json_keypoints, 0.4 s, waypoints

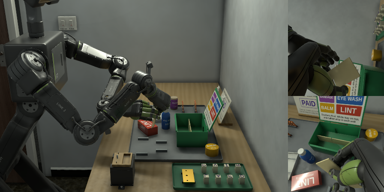R 524 3 187, -21 62 -76, 97 1 -26, 0, tips 15 39 124, 23 53 125, 7 52 125, -10 43 56, -22 41 51. L 504 -31 150, 87 29 -39, -47 70 -54, 58, tips 15 -10 124, 24 -83 125, 6 -84 125, -10 -41 64, -22 -39 59. Base. Camera 517 -1423 778, -4 93 -35, 100 3 -2
{"right": {"points": [548.6, -70.9, 278.2, 513.9, 3.3, 190.0, 533.2, 3.6, 184.8], "thumb": [15.4, 39.4, 123.9], "index": [23.4, 52.8, 125.2], "middle": [6.7, 52.5, 125.1], "ring": [-9.9, 42.7, 56.0], "little": [-21.7, 41.3, 50.9]}, "left": {"points": [398.6, -65.6, 197.0, 485.1, -3.6, 129.2, 522.0, -58.6, 171.2], "thumb": [15.3, -10.1, 124.2], "index": [23.7, -83.4, 125.5], "middle": [6.3, -83.7, 124.9], "ring": [-10.2, -41.1, 64.1], "little": [-21.8, -39.4, 58.9]}, "base": [0.0, 0.0, 0.000]}

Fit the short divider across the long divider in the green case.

{"right": {"points": [548.3, -70.8, 277.8, 513.7, 3.6, 189.7, 533.0, 3.9, 184.6], "thumb": [16.3, 52.3, 119.0], "index": [22.0, 46.9, 123.0], "middle": [5.8, 45.1, 121.3], "ring": [-10.0, 43.0, 55.9], "little": [-21.0, 40.5, 51.6]}, "left": {"points": [369.1, -74.2, 209.7, 455.4, -12.1, 141.5, 492.6, -67.4, 183.9], "thumb": [15.3, -9.6, 124.0], "index": [23.6, -83.6, 125.5], "middle": [6.2, -83.9, 125.2], "ring": [-10.1, -40.1, 65.6], "little": [-21.5, -39.5, 58.9]}}
